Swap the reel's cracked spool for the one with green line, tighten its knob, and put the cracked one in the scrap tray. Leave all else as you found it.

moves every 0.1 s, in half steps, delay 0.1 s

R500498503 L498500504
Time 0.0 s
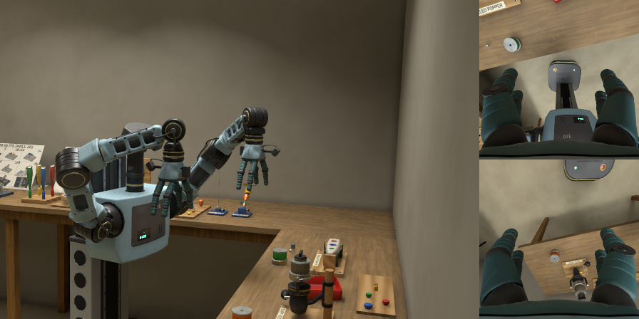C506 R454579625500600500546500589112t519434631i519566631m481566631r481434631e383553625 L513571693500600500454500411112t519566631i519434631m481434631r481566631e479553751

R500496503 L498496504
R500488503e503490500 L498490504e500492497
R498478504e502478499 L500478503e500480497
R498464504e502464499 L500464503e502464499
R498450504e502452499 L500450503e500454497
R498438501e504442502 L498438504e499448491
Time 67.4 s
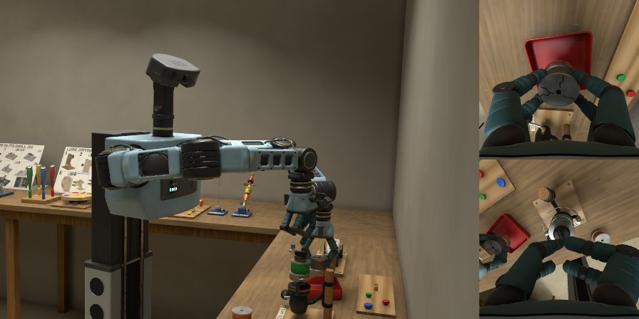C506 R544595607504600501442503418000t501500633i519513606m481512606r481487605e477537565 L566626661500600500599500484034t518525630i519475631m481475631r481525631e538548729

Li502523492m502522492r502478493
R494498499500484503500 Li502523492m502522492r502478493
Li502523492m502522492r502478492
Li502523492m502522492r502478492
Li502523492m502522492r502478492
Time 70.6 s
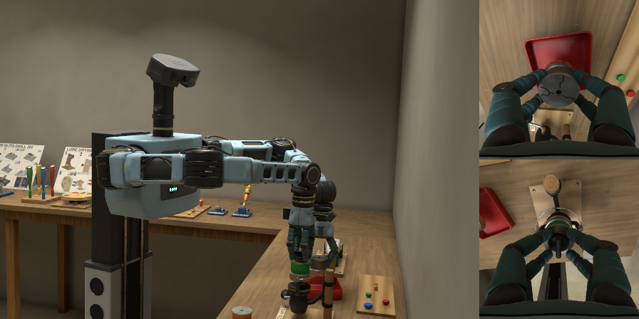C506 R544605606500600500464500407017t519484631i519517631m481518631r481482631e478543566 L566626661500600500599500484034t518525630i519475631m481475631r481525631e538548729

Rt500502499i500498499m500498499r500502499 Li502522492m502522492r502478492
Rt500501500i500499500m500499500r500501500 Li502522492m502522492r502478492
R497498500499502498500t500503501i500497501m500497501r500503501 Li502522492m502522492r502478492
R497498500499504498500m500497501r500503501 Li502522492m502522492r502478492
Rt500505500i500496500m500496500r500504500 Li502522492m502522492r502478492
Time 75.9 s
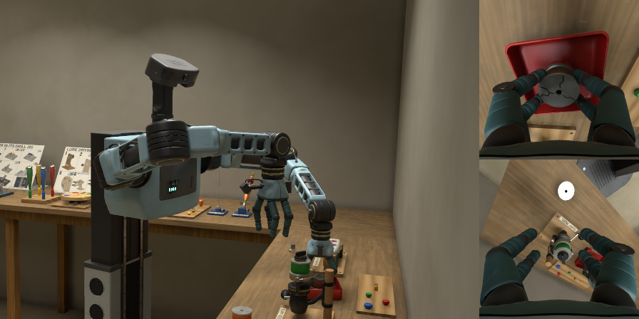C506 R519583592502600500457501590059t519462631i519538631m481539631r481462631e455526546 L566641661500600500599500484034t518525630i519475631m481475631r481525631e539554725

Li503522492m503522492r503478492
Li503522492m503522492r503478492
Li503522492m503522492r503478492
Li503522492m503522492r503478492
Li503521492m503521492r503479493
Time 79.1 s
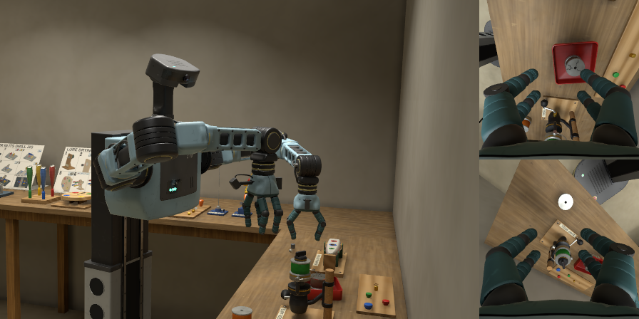C506 R516581590500600500457500590059t519462631i519538631m481539631r481462631e453524545 L555607667501600501599500489058t519537631i519463631m481463631r481537631e532542739

hold
hold
hold
hold
hold
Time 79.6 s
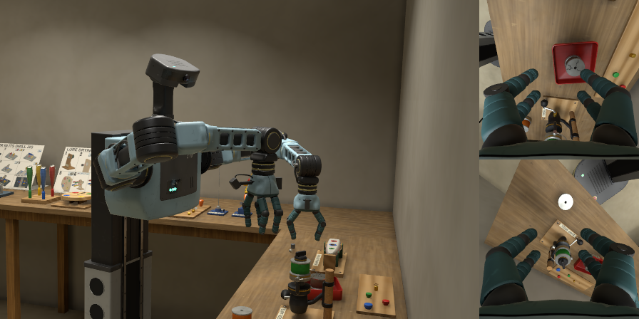C506 R515581590500600500457500590059t519462631i519538631m481539631r481462631e453524545 L555607667501600501599500489058t519537631i519463631m481463631r481537631e532542739

done
